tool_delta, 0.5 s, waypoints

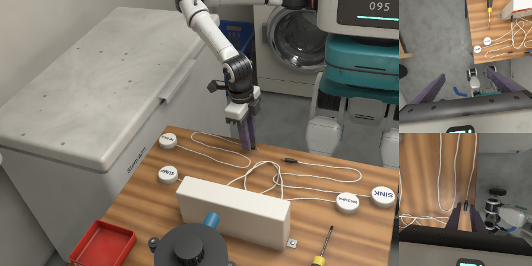R 32 869 917, 6 100 -4, 53 0 85, 27. L 461 539 694, 0 100 0, -91 0 42, 128. Base. Camera 894, -9 66 75, 99 14 0

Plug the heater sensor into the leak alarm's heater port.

R501500512500500499500 B500500500
